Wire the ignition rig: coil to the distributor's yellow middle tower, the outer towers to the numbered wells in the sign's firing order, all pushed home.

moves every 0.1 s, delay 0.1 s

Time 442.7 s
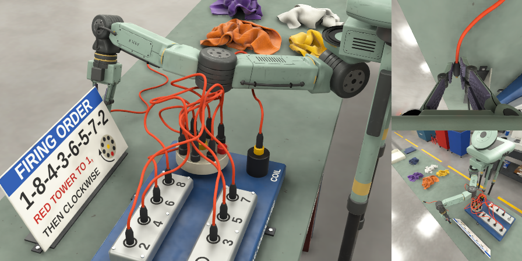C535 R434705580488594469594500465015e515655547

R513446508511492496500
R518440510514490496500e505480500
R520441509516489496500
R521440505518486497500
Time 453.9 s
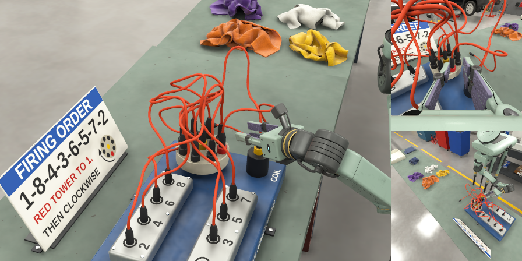C535 R537675506452540578585499552028e629708488

R543453492486529494500e502412475
R541455505485532495500e501409483
R534463522485533496500e497420494
R525473541486533498500e496427501
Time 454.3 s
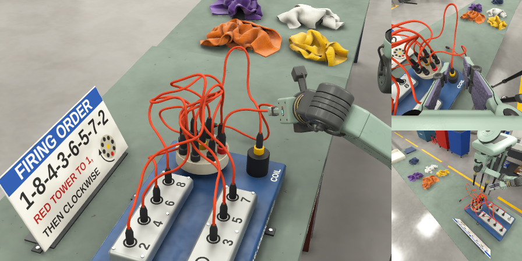C535 R553657508491559580599500512028e629673481

R518481554488532499500e496432507
R513486561488530501500e493435512
R509490564487528502500e484448515
R507493566486526504500e474462516
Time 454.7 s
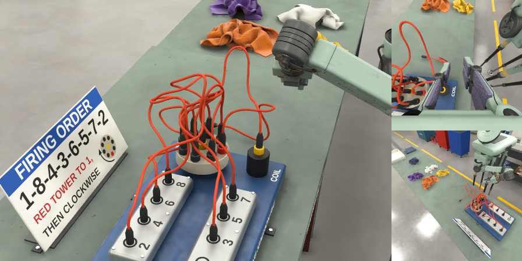C535 R559650532522573565595499469028e625647485

R505494564486524507500e469472517
R504494564485523510500e467471521
R503496565484522512500e460478524
R499501566485523513500e448488528
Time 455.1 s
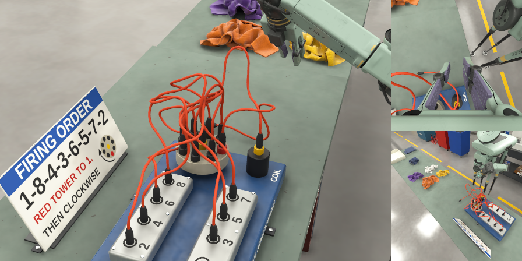C535 R561648559530588537579499439028e611635494

R493506564486524514500e439497533
R487512563489526515500e441496539
R484517560491528515500
R480521557493529515500
